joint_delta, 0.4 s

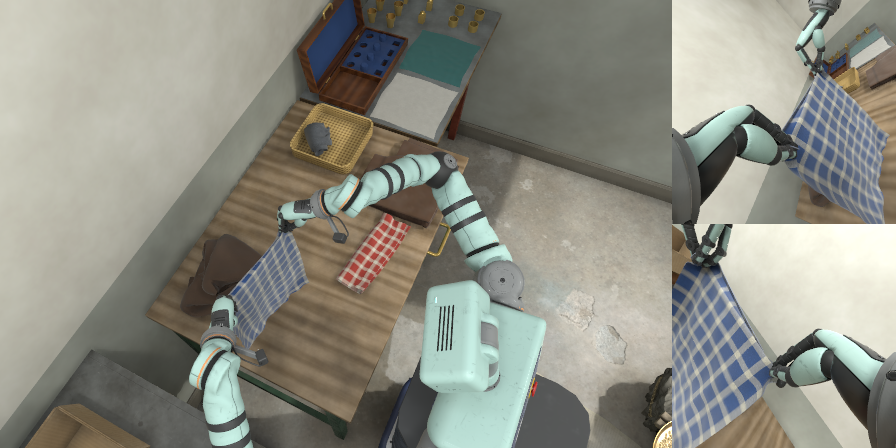R joints 107 67 -53 103 94 -81 68, 595 -115 1176, 36 15 -92, 86 34 39, 0, tips 17 37 104, 19 47 107, 4 29 100. L joints 95 60 -35 88 118 -79 22, 598 110 1177, 24 -30 -92, -55 74 -38, 0, tips 11 -34 105, 18 -38 104, 4 -41 107. Torso joints 166. Base. Camera 196 309 2148, 26 -43 -86, -89 -45 -5

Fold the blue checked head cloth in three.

R450480509484475515480500t500530481i496471485m500499499 L465484498482487515476500t506466480i496520487m501514492 T519 B500500500
